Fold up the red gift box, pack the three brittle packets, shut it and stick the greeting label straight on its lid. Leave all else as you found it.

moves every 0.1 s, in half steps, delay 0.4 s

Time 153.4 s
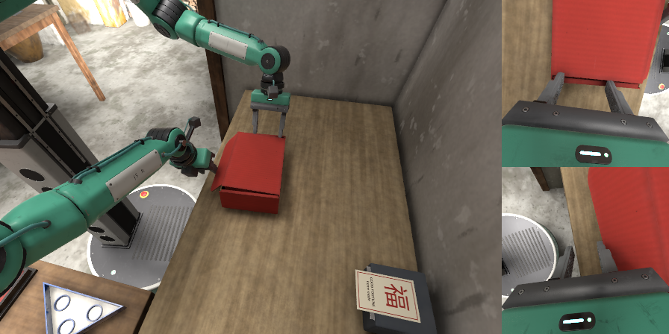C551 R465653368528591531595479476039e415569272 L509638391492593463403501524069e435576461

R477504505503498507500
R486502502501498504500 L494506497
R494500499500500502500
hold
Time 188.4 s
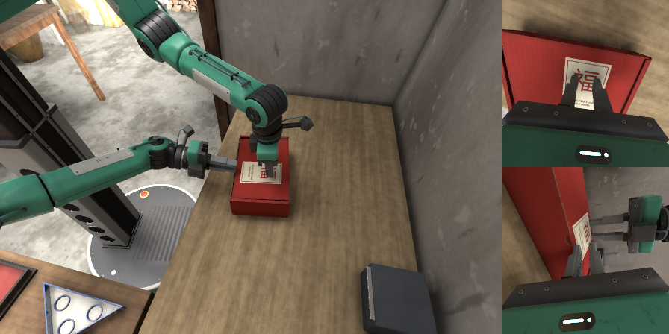C551 R486636358598520490520402498012e372591302 L506636356507600499490500401025e435574421

L457518506
L452518507
L450518509
L454514509
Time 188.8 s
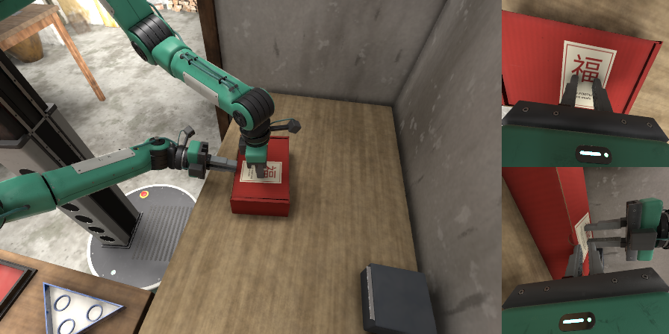C551 R486636359598519490519402498011e373591303 L501639356508600499490499400025e431577423

L468486512
R504506501 L485454520500500502500e496508528
R491490491501500506500e492496483 L503430549489502494500
R479472475500500512500 L508430584478504487500
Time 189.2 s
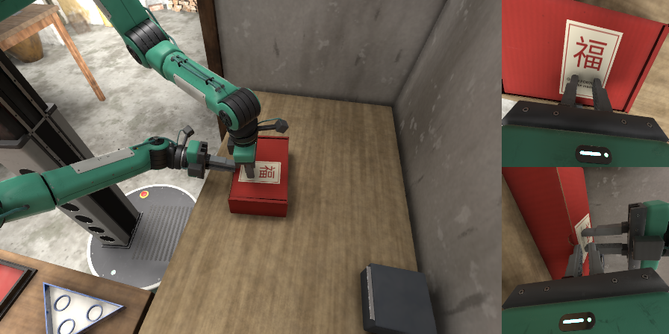C551 R486636359598519490519402498011e372591303 L494639357509600498490499400025e426580425

R467460449501500518500 L507436606474504482500
R460454427502500525540 L502436609475504480540
R460454411502500527540e463466410 L486444607480504473540
R467456406502500527540e480458402 L467454600488502468540
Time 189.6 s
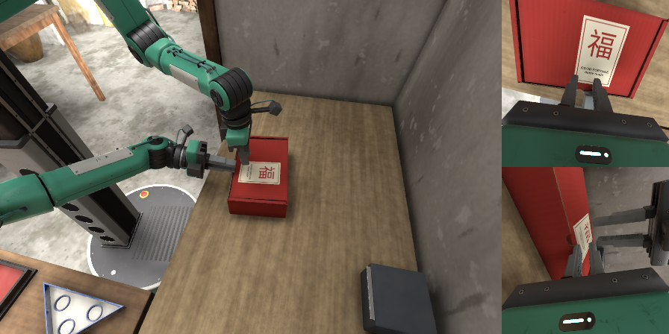C551 R484634356597523490523403498013e370590299 L493628367513599491489492401025e421584439

R473458405502500529540e494452400 L451470584497500467540
R477460408504500531540e506446400 L448480563503498468540
R483466421504500529540 L467490536503498480520
R487472435503500523540 L486496512
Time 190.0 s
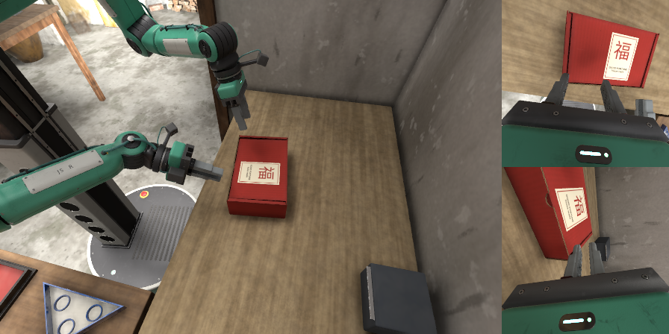C551 R476624339590542491542409496013e361583281 L490616389530592476484481403068e407588464

R494484461500502514540
R498496488499502506537
hold
hold
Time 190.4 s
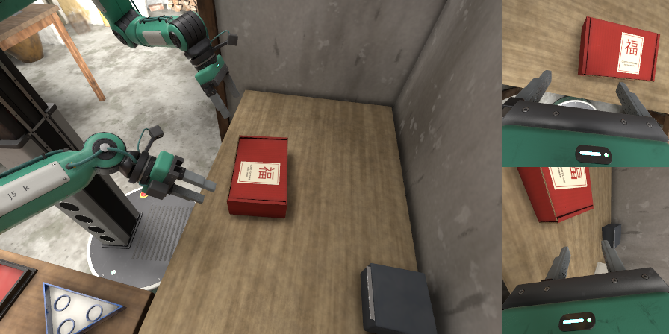C551 R472616322580559493559420494074e363572261 L483613398544587477482484403110e395587475

hold
hold
hold
L500500502
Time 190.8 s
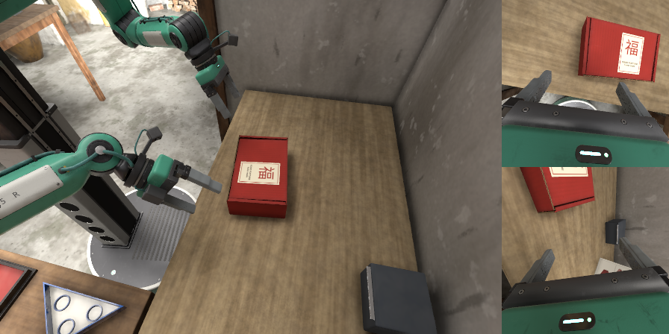C551 R472616320578562492561421494110e363571260 L483614398544587478482484403110e395587475

hold
hold
hold
hold
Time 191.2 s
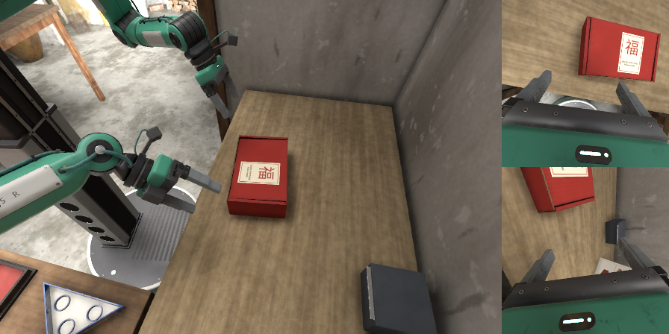C551 R472616320578562492561421494110e363571260 L483614398544587478482484403110e395587475

hold
hold
hold
hold
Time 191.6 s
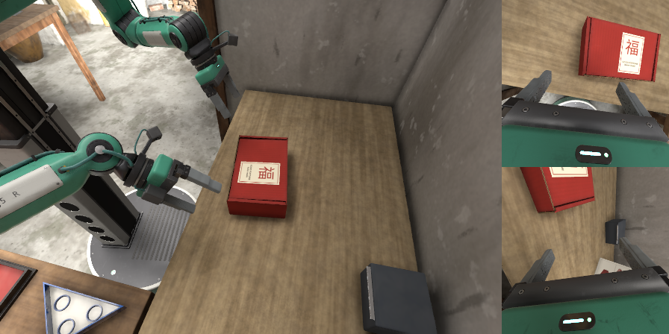C551 R472616320578561492561421494110e363571260 L483614398544587478482484403110e395587475

hold
hold
hold
hold
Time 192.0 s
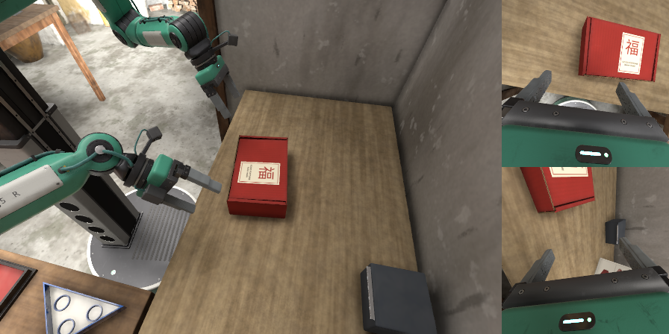C551 R472616320578561492561421494110e363571260 L483614398544587478482484403110e395587475

done
